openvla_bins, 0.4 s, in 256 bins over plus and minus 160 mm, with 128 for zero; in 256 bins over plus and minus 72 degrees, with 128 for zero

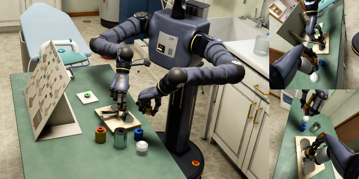R -53 63 1558, -6 87 50, -14 49 -86, 24, tips 15 26 124, 24 64 126, 6 65 125, -9 40 63, -21 39 57. L 56 88 1423, -6 86 50, 88 29 -39, 22, tips 14 -27 124, 24 -64 125, 6 -64 125, -10 -43 56, -22 -42 51. Camera 919, 6 -86 -50

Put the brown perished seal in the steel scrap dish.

129 110 118 128 128 128 24 128 127 129 128 128 128 128 128 128 127 129 126 128 129 126 128 128 128 128 128 128 19 129 129 129 128 128 128 128 128 128 128 128 128 128 128 128
